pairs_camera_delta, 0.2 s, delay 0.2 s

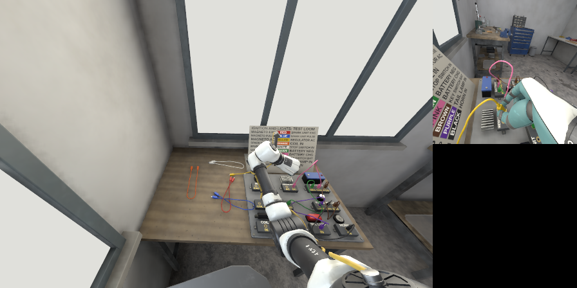R 375 122 745, 32 42 85, 87 22 -44, 1, tips 16 35 124, 16 57 126, 7 45 63, -10 43 56, -22 42 51. Base. Camera 738, 0 -78 -63

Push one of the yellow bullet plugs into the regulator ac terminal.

position x=-1 y=-1 z=+1 rotation rx=-0.1 ry=+0.1 rz=+0.0 grip=-1 thumb thumb_x=+1 thumb_y=+9 thumb_z=-3 index index_x=+1 index_y=-9 index_z=-3 middle middle_x=+0 middle_y=-1 middle_z=+0 ring ring_x=+0 ring_y=+0 ring_z=+0 little little_x=+0 little_y=-1 little_z=+1 | base forward=+0 left=+0 turn_left=+0.1
